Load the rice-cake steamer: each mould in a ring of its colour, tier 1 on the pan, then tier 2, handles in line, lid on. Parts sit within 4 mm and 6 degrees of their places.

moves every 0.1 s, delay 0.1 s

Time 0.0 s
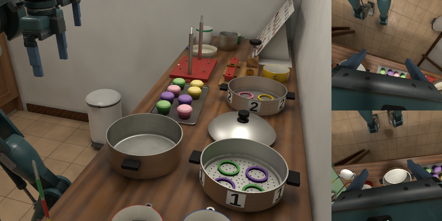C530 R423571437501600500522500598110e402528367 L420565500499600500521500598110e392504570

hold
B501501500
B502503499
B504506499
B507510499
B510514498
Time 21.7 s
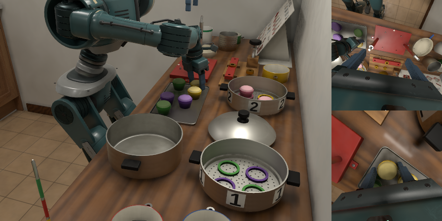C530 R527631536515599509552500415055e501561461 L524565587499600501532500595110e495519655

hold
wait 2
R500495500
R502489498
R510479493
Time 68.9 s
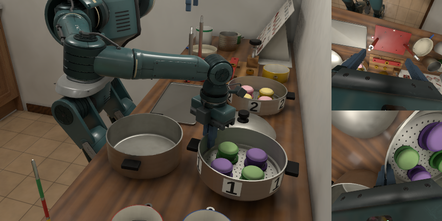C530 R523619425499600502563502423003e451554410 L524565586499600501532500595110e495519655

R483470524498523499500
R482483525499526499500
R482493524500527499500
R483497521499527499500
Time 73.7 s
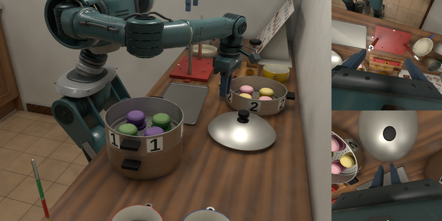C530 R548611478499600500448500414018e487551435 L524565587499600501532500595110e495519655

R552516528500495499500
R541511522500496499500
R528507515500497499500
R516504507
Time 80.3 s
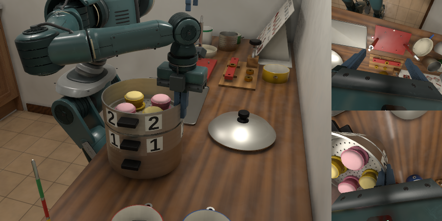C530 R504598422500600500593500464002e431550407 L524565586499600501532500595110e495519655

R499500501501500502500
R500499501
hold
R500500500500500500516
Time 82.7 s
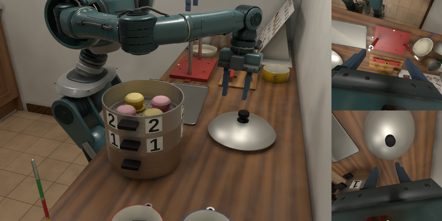C530 R548603455493599487589500454047e486550434 L524565587499600501532500595110e495519655

R516523512
R507515505
R502508501
R501503500500500500500
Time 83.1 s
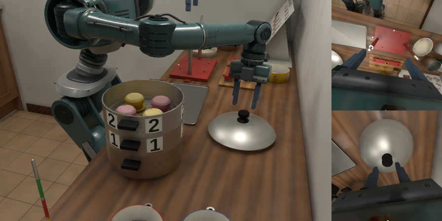C530 R554611460492598484588499453047e490553439 L524565587499600501532500595110e495519655

hold
R500500500
hold
hold
R500507499
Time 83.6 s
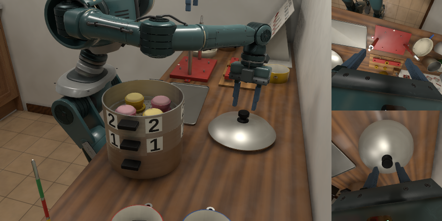C530 R554612460492598484588499453047e490553439 L524565587499600501532500595110e495519655

R500514499
R500518499
R501516499
R501510500
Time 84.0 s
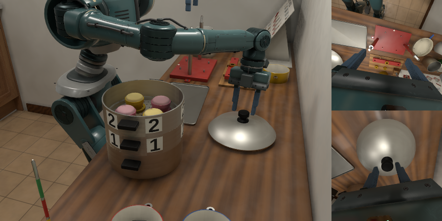C530 R555618459492598485588500453047e490556440 L524565587499600500532500595110e495519655

R500503500
hold
R500500500500501500483
hold
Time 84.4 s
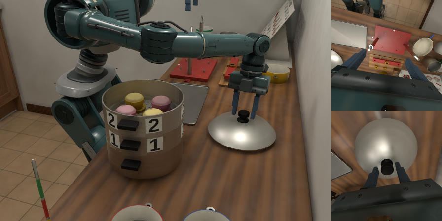C530 R555619459492598484588500453047e490557440 L524565587499600500532500595110e495519655

hold
hold
hold
hold
R500494500
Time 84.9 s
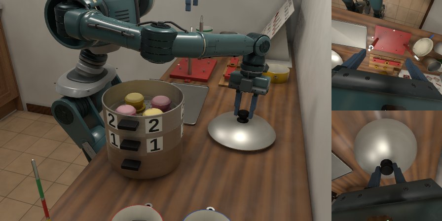C530 R555619459492598485588500452033e491557440 L524565587499600501532500595110e495519655

R500488500
R500476500
R500465500
R497451498
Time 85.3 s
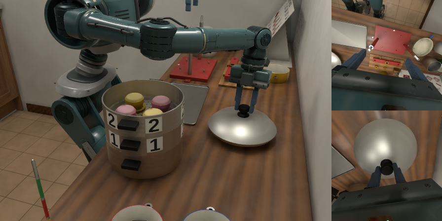C530 R555613459492598485588500452033e490555439 L524565587499600501532500595110e495519655

R493442496
R484437492
R475435488500501500500e480463483
R464440482500502500500e468455477
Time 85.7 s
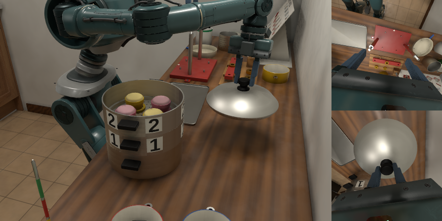C530 R550588457492598484588499452033e487544436 L524565587499600500532500595110e495519655

R455449478500502500500e458452475
R447461474500502501500e450463472
R442472472500502501500e444475470
R440485471500503501500e444490470
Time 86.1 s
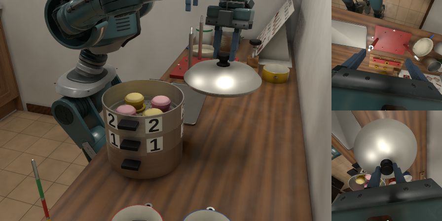C530 R526568447492598485586499450033e465524423 L524565587499600500532500595110e495519655

R439493471
R441498472501502501500
R445500474501502501500
R452501477500502501500
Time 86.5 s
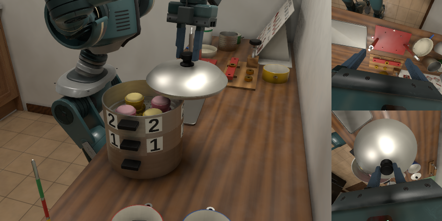C530 R502566436492599486585500447033e441528412 L524565587499600500532500595110e495519655

R461502481499502501500
R472502487
R481501491500501500500
R490500495
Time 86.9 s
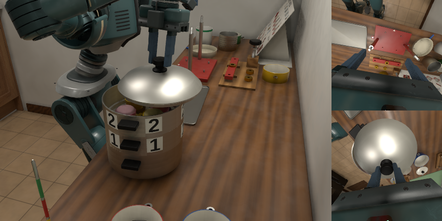C530 R489567430491598485584499446033e428534409 L524565587499600500532500595110e495519655

hold
R500500500
hold
hold
R491500502
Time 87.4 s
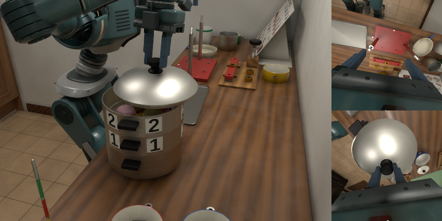C530 R488567430491599485584499445033e428535409 L524565587499600501532500595110e495519655

R483502504
R480508505
R483514505500501501500
R490515503
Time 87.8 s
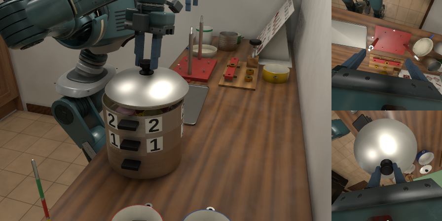C530 R481570432491598485584499445033e422539408 L524565587499600501532500595110e495519655

R496513501
R499510500
R500506500
R501502500
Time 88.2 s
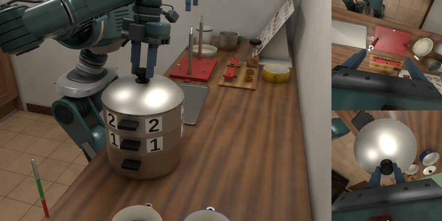C530 R480575432490598485583500445033e421541408 L524565587499600501532500595110e495519655

hold
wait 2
R500501500500499500514
hold
hold
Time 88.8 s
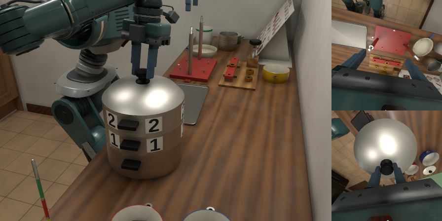C530 R480575432491598485584500445043e421541408 L524565587499600501532500595110e495519655

hold
R500497500
R500493500
R501484503
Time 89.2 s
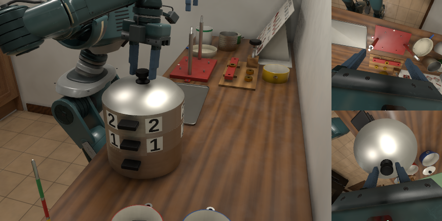C530 R480575432491598485584500445047e421540408 L524565587499600500532500595110e495519655

R503473508e507481503
R506467518e513471506
R510468530e521465510
R513475540e525461514
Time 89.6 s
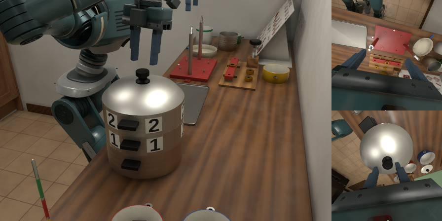C530 R481565435491598485584500445047e424533409 L524565586499600501532500595110e495519655

R515485546e528462516
R514494542e526471515
R511500532
R506502519
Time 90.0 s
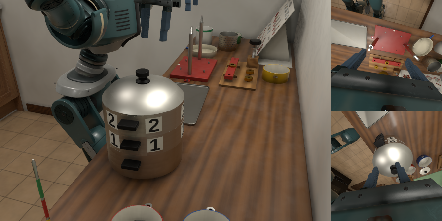C530 R487558454490598484584500445047e438517416 L524565587499600501532500595110e495519655

R503502509
hold
hold
hold
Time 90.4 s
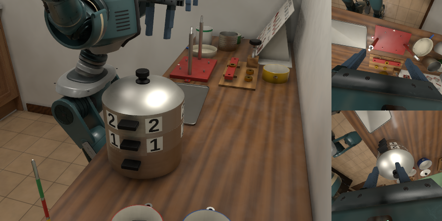C530 R489558458490598485584500445047e439516417 L524565587499600501532500595110e495519655

hold
hold
hold
hold
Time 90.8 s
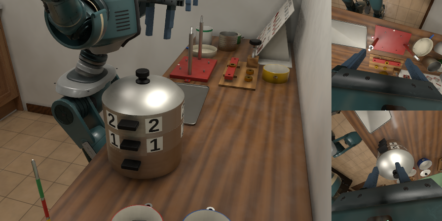C530 R489558458490598485584500445047e439516417 L524565587499600501532500595110e495519655

hold
hold
hold
hold
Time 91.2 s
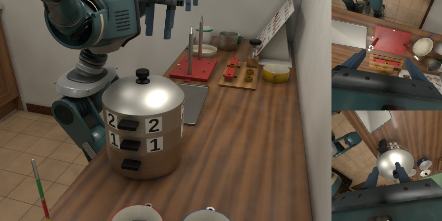C530 R489558458490598485584500445047e439516417 L524565587499600500532500595110e495519655

done
